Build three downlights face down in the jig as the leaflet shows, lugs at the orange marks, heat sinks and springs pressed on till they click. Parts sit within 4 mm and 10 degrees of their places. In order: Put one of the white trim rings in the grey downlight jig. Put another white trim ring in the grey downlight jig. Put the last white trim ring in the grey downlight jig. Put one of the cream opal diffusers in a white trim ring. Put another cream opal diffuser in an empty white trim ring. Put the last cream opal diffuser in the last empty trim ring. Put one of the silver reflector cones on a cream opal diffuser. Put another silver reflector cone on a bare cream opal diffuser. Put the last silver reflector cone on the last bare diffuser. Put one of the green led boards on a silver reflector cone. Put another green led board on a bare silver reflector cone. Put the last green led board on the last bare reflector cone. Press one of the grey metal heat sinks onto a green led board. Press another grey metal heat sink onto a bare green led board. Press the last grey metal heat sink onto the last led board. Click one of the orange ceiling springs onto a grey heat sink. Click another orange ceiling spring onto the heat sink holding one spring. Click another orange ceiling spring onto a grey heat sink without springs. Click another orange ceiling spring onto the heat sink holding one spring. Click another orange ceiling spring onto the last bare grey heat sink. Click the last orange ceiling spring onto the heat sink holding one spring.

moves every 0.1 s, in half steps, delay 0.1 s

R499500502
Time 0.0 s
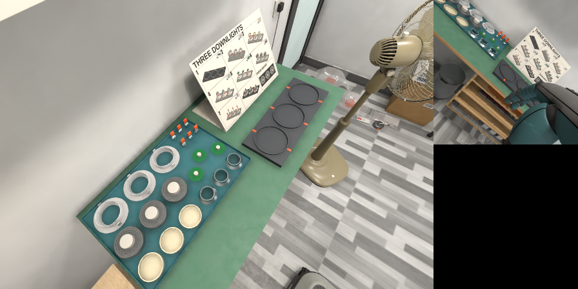C560 R632605262500600500427500569081t513490603i520589604m505590605e621581179

hold
Ri501500500
Rm501500500
Ri502500500m502500500
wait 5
B503499501
B509497502
B519494504
B530490506
B540487508
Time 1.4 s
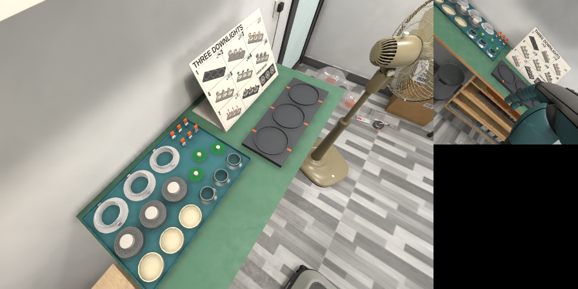C560 R629605266500600500427500568081t513490603i520589604m505590605e620581182

B548484509
B554482511
B560480513
B565479514
B569478514
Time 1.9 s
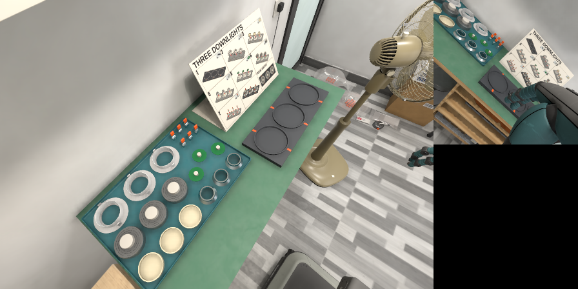C560 R612605291500600500424500565081t513490603i520589604m505590605e607581205

B570477514
B569477514
B567478514
B565479513
B560481512
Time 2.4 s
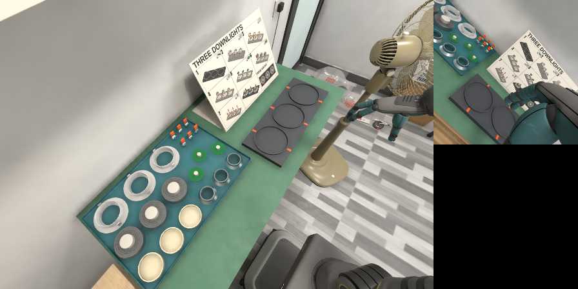C560 R587606322500600500421500562081t513490603i520589604m505590605e587581235

B553482511
B545485509
B537488508
B528491506
B518494504
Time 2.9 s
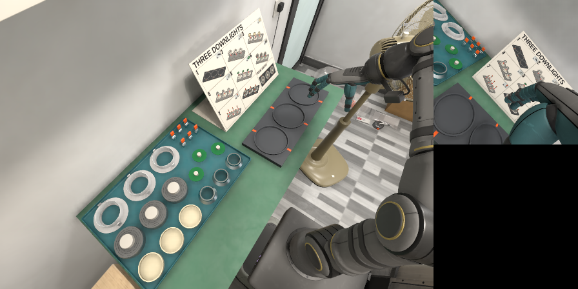C560 R571606342500600500419500559081t513490603i520589604m505590605e571581258

B508497501
hold
hold
hold
hold
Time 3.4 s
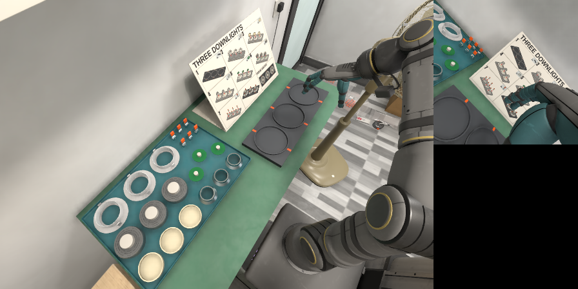C560 R568605346500600500419500559081t513490603i520589604m505590605e568581262

R488504497
R474510488
R449518476
R429526465
R407534455500496500500
R393540448500494500500
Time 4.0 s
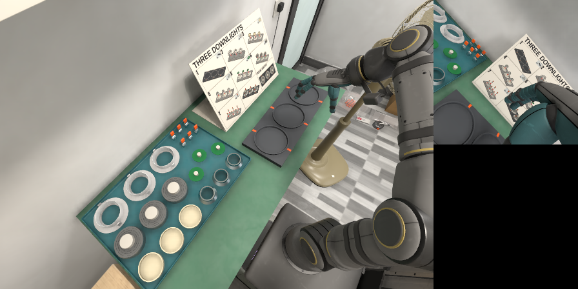C560 R561608342500600500419500559081t513490603i520589604m505590605e570582255

R383544444500488500500
R382546443500484500500
R382546443500482500500
R381544445499482502500
R381542445499482502500
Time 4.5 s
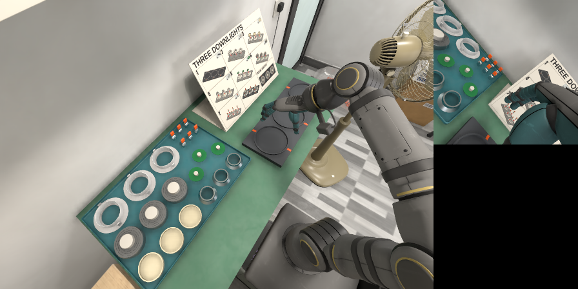C560 R537618330500600500414500552081t513490603i520589604m505590605e574584243

R379538447499482502500
R378536445500482500500
R377534447500482500500
R377534447499482502500
R376530449499482502500
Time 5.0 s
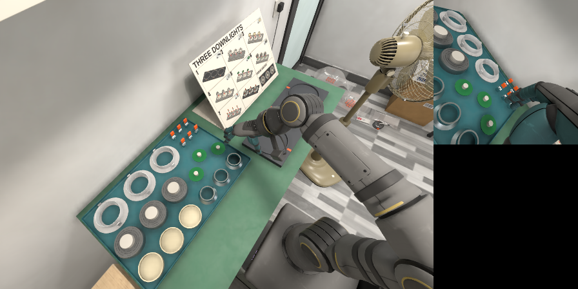C560 R510626318501600500408501540081t513490603i520589604m505590605e574584243

R373528449499482502500
R372526451500482500500
R372526451501482503500
R372524451501482503500
R372524451501482503500
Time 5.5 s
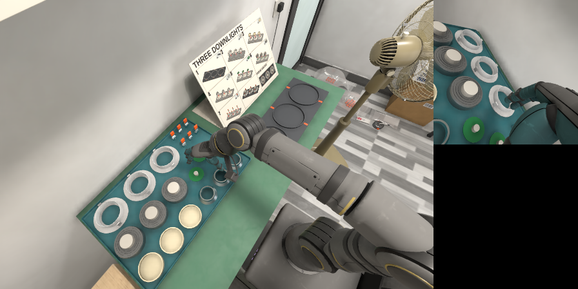C560 R483633307501600500404501527081t513490603i520589604m505590605e568582252

R371524453499482502500
R372524454499482502500
R372524454499482502500
R372524454501482503500
R371524453501482503500
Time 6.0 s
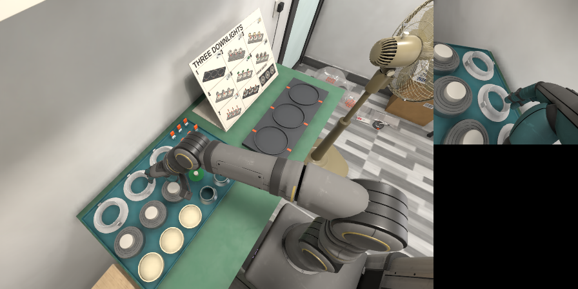C560 R456638296501600500401501514081t513490603i520589604m505590605e553583265

R371526453501482503500
R372526454499484502500
R372530454499488502500
R376532456
R390536460502498501500
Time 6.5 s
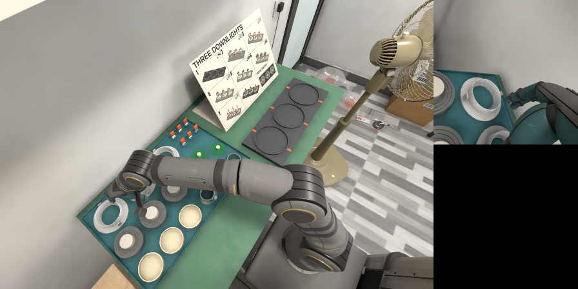C560 R428643285501600499400501501081t513490603i520589604m505590605e531593275

R408536468
R437534480
R463530490
R484520499
hold
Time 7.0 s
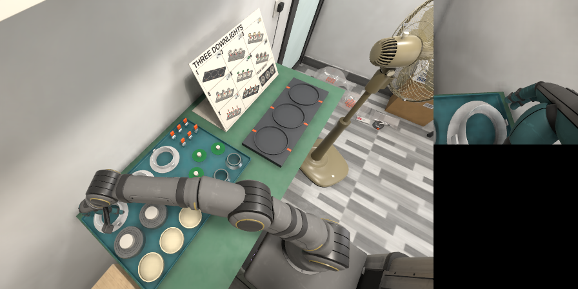C560 R409651278501600500400501500081t513490603i520589604m505590605e513608273

hold
hold
R502498501
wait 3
R502496504
hold
hold
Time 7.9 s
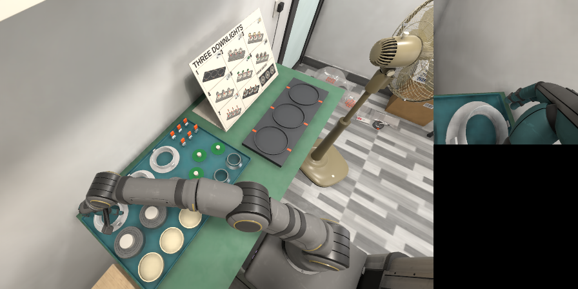C560 R409652278500600500400500500081t513490603i520589604m505590605e513609273

hold
R496502502500486500500
R492506504500474500500
R488508507500464500500
R490508508500466500500
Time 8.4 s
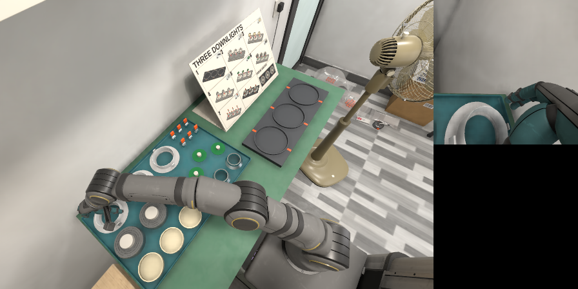C560 R408653278501600500400501491081t513490603i520589604m505590605e512611274

R494504506500476500500
R498502503
hold
hold
hold
R494506506
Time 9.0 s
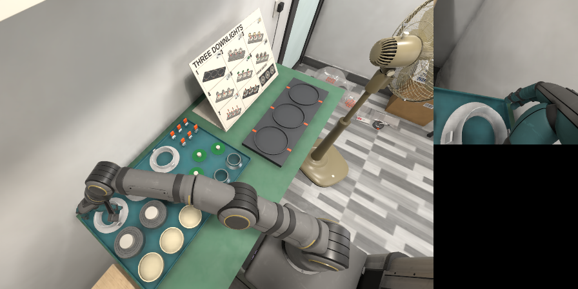C560 R407654279501600500403501478081t513490603i520589604m505590605e508618276

R489516509
R486532510497500501500
R490542508497498501500
R497544505497498501500
R501540503497498501500
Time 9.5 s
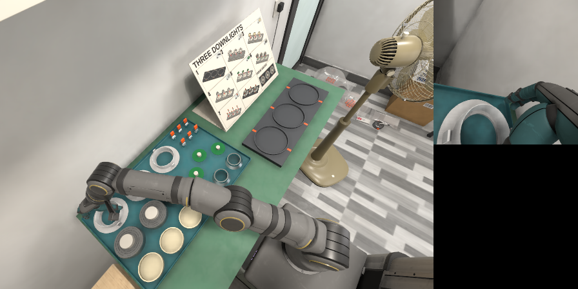C560 R404658280500600499403500477081t513490603i520589604m505590605e505623275

R502530501
R502522501
R502512501
hold
hold
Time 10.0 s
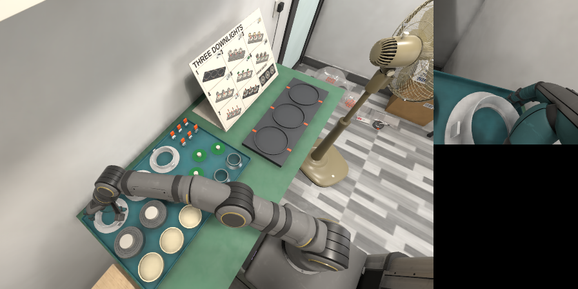C560 R404665280500600498403500477081t513490603i520589604m505590605e506622277

hold
Rt500504501i500492501m500495500
hold
Rt500504501i500497501m500495500
Ri500502500m500495500
Rm500495500
Rt500507502i500496501m500498500
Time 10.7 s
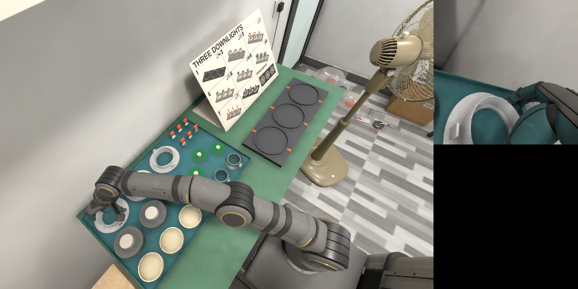C560 R404665280500600498403500477080t513492604i520585605m505584605e506622277

Rt500516503i500492502m500495501
Rt500525503i499488502m500490501
R499492502t501526502i499488502m500488500
R499480502i499487502
R503458502
R507432504
R516424508
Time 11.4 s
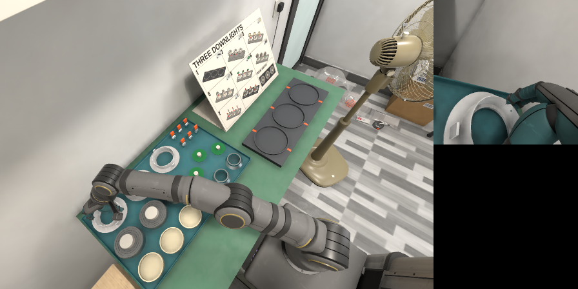C560 R404661280500600498403500477077t513495605i520584606m505584606e506623277

R530438513
R546454518
R554464519
R564468523
R587474531e591414534
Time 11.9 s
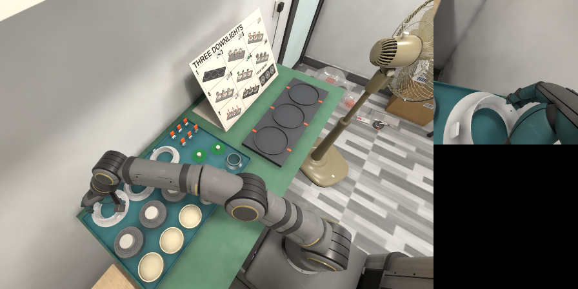C560 R412649283500600498403500477077t513495605i520584606m505584606e512613279

R609480541e609410531
R628490546e618414521
R630496546e614424501
R630500546
R629500547
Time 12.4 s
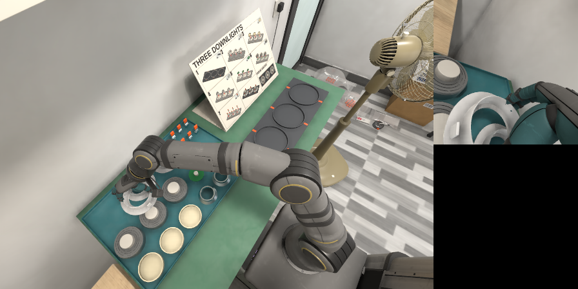C560 R436646292499600499403499477077t513495605i520584606m505584606e535594284

R628500549
R628500549
R628498549501498498500
R629498547
R629498547
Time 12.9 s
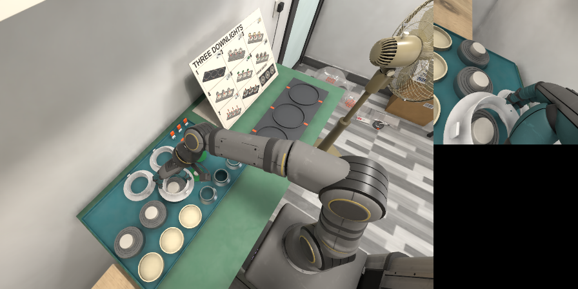C560 R464646302499600499403499477077t513495605i520584606m505584606e554584274

R628498546
R627498548
R625498550
R626498552
R627498555
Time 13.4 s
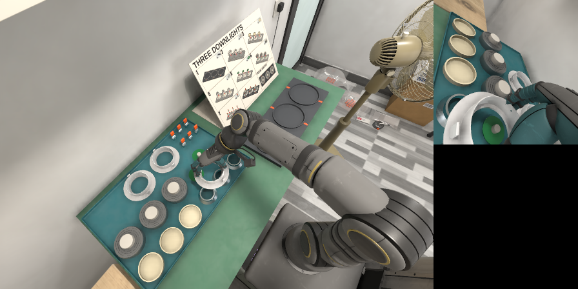C560 R492647311500600500403499476077t513495605i520584606m505584606e559581259

R624498558
R622498562
R619500567
R617500573
R613500580501498498500
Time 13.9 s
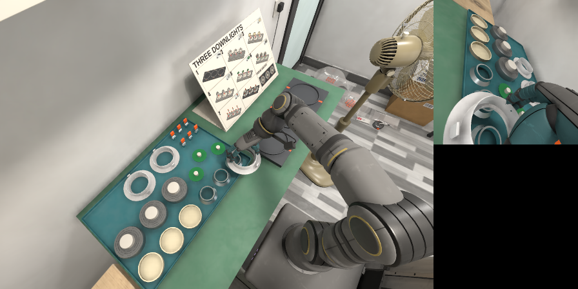C560 R518647324499600499403499476077t513495605i520584606m505584606e561581259

R610502585
R606508587
R599518582
R585532571t500523502
R564540552
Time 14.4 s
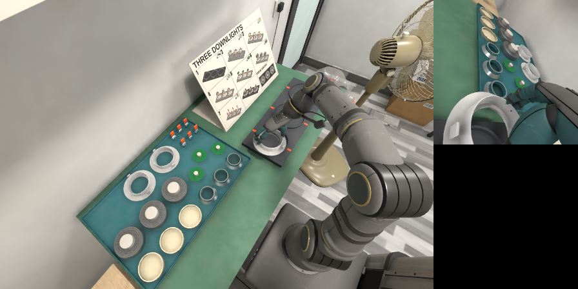C560 R541649341500600500403500475077t513495605i520584606m505584606e566583274

R537540532
R517532514
R504518505
hold
hold
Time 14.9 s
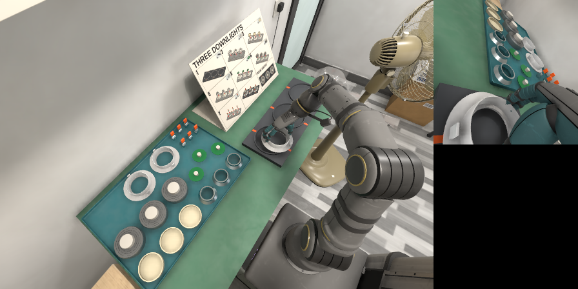C560 R548655347500600500403500475077t513495605i520584606m505584605e569586282

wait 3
R497500501
hold
hold
R497500501
hold
hold
R492498504500498500500
R487496508499496502500
R482496512497494501500
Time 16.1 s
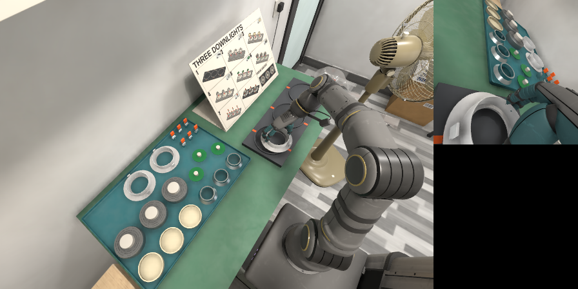C560 R548656347500600500403500475077t513495605i520584606m505584605e569586282

R483496511
R487498508
R493498503500498500500
hold
hold
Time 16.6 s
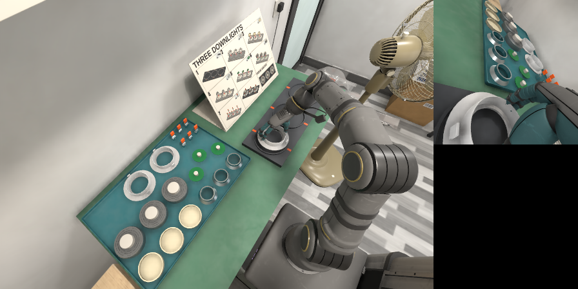C560 R545655349500600499404499473077t513495605i520584606m505584605e569587285

R499500502
R501504503
R502508504499502497500
R501512503
R499512502
R499512502500500500500
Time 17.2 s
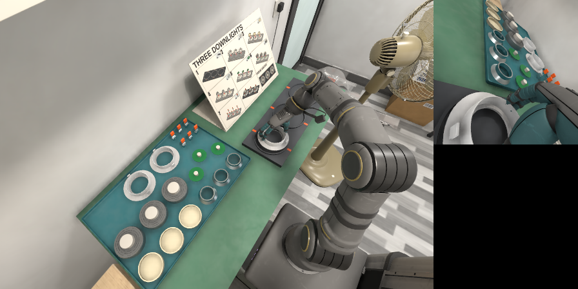C560 R545656349501600498404500473077t513495605i520584606m505584605e569587285

R500512500
hold
R500504500t501523502i498487502m501488500
hold
hold
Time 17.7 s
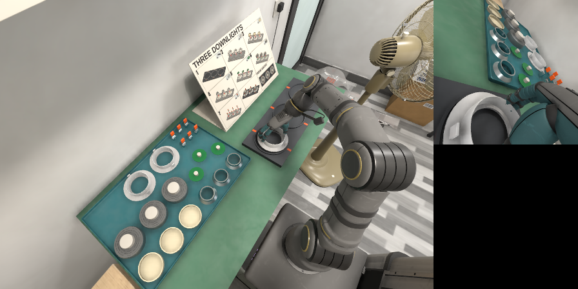C560 R545658349501600498404500473077t513495605i520584606m505584605e569587286

Rt500511502i499494501m500494500
R499498502t499500500i501500500m499500500
R499496502t500499500i500501500m500501500
R500494500t500499500i500502500m500502500
R498488499t500499500i500502500m500502500
R498482499t500499499i500502499m500503500
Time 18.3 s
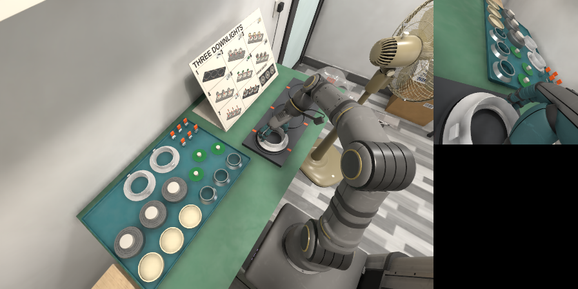C560 R545658349501600498404500473081t512492604i520586605m505585605e569587286

R497474498t500498499i500502499m500504500
R493470496
R481464482i500503499
R464462467
R445464449500510500500
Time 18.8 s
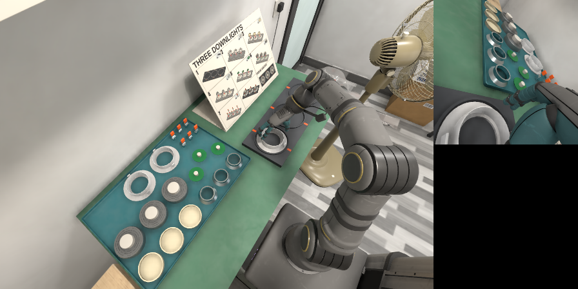C560 R544653348501600499404500473081t512490603i520585606m505589606e568586283

R432472436500520500500
R423482428500532500500
R418490424500540500500
R415496425500544500500
R415498429499546502500e474500394
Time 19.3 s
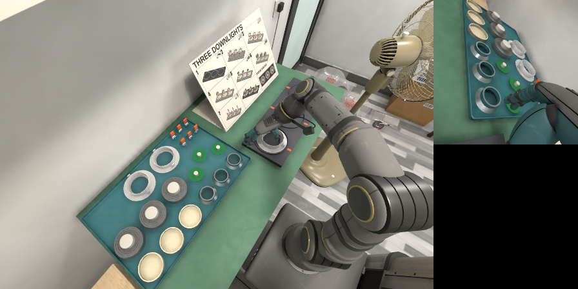C560 R530647335501600499401501488081t512490603i520588605m505589605e563582266

R412500434499546502500
R408500439500548500500
R402500445500546500500
R401498451500546500500
R398500459499546502500
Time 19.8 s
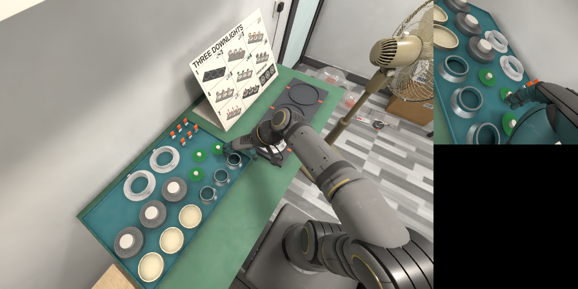C560 R510647320501600499403501524081t512490603i520588605m505589605e559583245

R396500465502546501500e477516458
R393500470502546501500e465516470
R390498475502546501500e452518475
R389498479501546503500e439520479
R388498484501546503500e423530478
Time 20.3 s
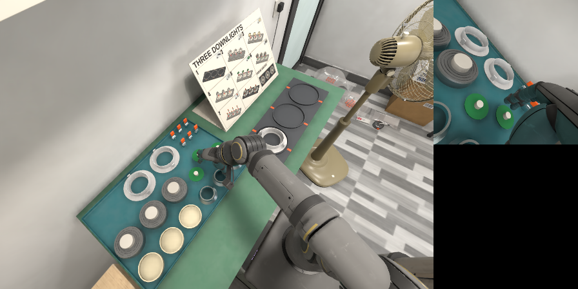C560 R488647312501600499417501555081t512490603i520588605m505589605e553586236

R387498485502546501500e408544473
R387498485500546500500e396560469
R387500485500546500500
R390500485499548502500
R390502485501548503500
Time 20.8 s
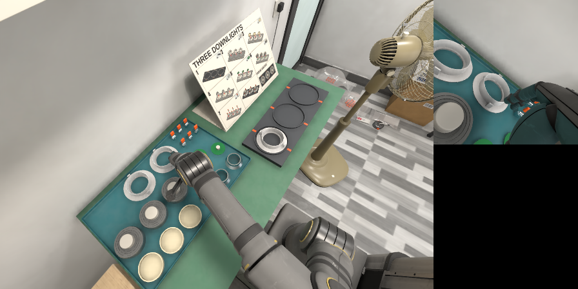C560 R463646308501600500441501581081t512490603i520588605m505589605e533596231

R390504485501544503500
R390508485502534501500
R392510486500522500500
R405514487500512500500
R420518490
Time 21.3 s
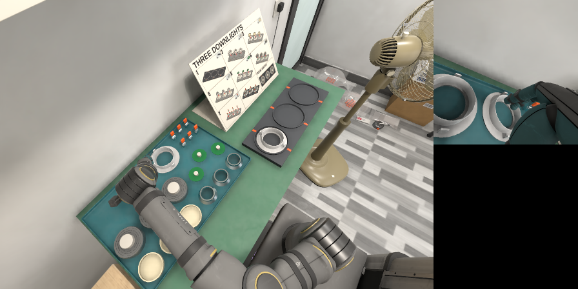C560 R442647305500600500466500594081t512490603i520588605m505589605e513613235

R447520493
R466518497
R486512500
hold
hold
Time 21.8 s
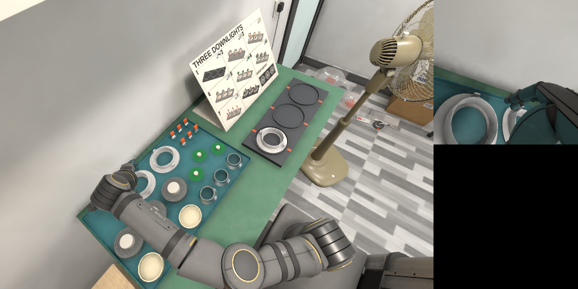C560 R427652303501600500469500595081t512490603i520588605m505589605e506620243

hold
R502498501
hold
R503498502
R503498502
hold
R502498501
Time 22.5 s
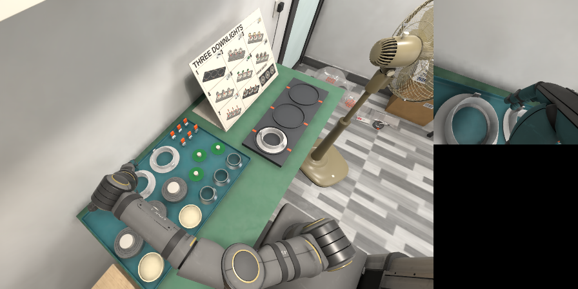C560 R428652303500600500469500595081t512490603i520588605m505589605e506620243

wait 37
R492504502
R482512502
R476526503
R479534506
R488540504501498503500
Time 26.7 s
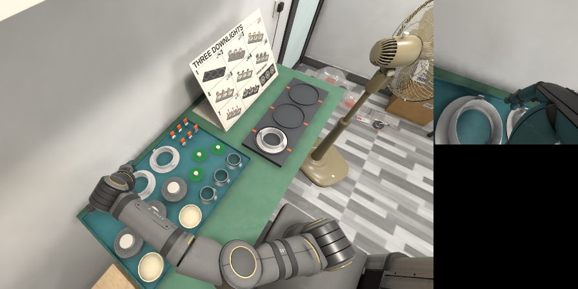C560 R425654303501600500469500595081t512490603i520588605m505589605e505622245

R494538501
R500532500
R502524501
hold
hold
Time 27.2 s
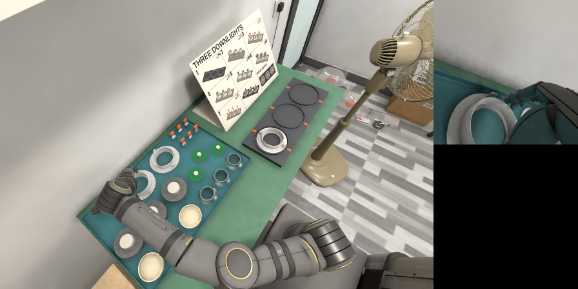C560 R423662303499600500468500595081t512490603i520588605m505589605e504625244

hold
R501502503
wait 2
Rm501500500
hold
R501496503i500502499
R501486503
R501468503
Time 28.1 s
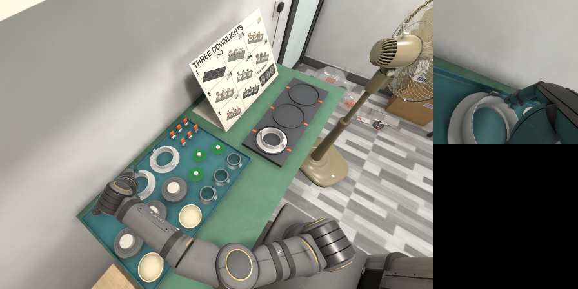C560 R423662303499600501468499595081t512490603i520588605m506590605e504625244

R501450503
R501448503i500503499m499500500
R501458503
R502474501
R502486501
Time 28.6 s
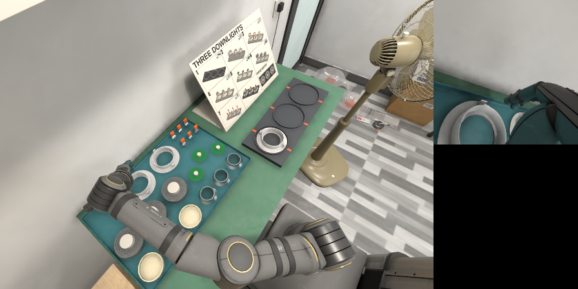C560 R423654304499600500468499595081t512490603i520587605m505590605e504622247

hold
hold
hold
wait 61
R501510503
R499520502
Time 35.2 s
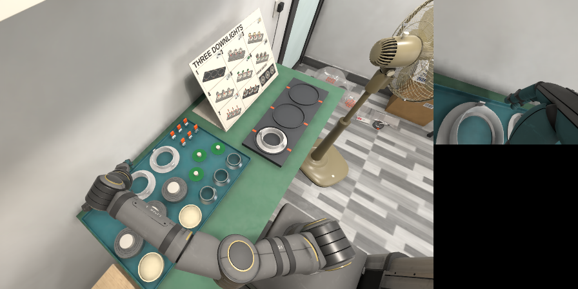C560 R423652304499600500468499595081t512490603i520588605m505590605e504622248

R499532502498498499500
R499536502
R502536501
R502534501500498500500
R502526501
